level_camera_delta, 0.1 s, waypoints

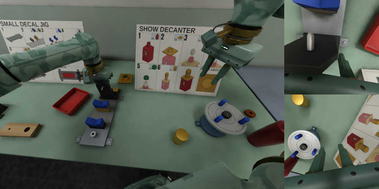R 228 225 263, 0 100 0, -52 0 86, 34. L -189 370 345, 0 100 0, -98 0 22, 35. Base. Camera 1208, 0 77 64, 100 0 0

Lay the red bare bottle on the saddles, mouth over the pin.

R499501501500499499500 L499499501500446500500 B500500500
